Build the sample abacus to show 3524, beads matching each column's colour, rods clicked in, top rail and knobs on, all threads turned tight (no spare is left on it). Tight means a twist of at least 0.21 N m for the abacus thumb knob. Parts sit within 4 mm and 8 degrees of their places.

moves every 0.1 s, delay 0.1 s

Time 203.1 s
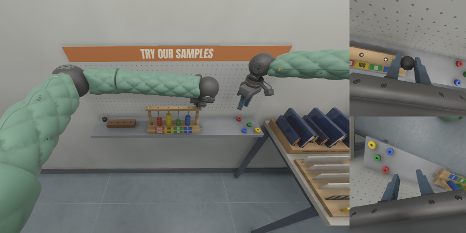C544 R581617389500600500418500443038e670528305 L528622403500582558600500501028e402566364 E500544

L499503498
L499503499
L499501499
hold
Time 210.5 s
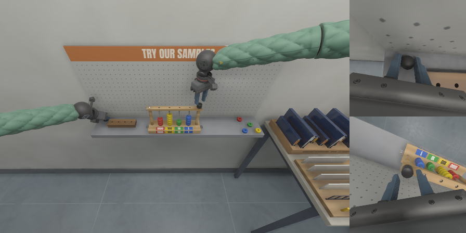C544 R530618401500600500418500443038e635522342 L384666418507582556599500486029e315570290 E500544

L510471496501499500500
L520464493500498500500e502489507
L534464488500498500500
L544470485500498500500
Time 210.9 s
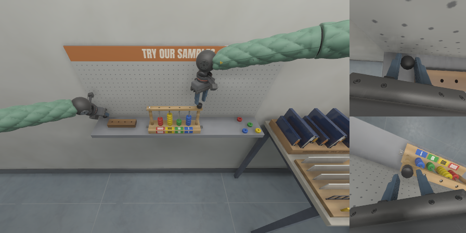C544 R530618401500600500418500443038e636522342 L388655417507582557599500488029e314566289 E500544

L550473483499497500500
L550473484499497500500
L550472484500497500500
L549473483500497500500
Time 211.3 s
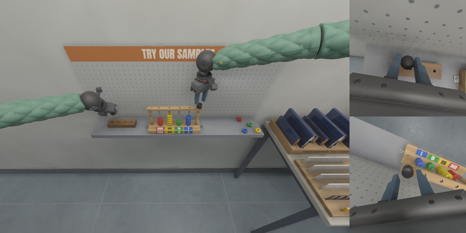C544 R530618401500600500418500443038e635522342 L407644411505582557600500492029e317565294 E500544

L550472482500497500500e517496531
L548473483500497500500
L550472483500497500500
L549474484500497500500
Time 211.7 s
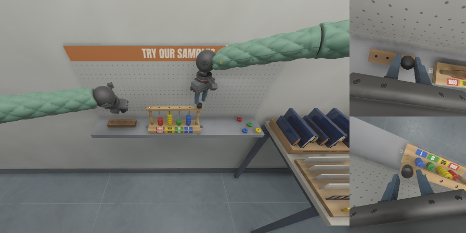C544 R530618401500600500418500443038e635522342 L425634405503582557600500496029e322563305 E500544

L552477484500498500500
L552480486500498500500
L548485489
L543490491e532500535
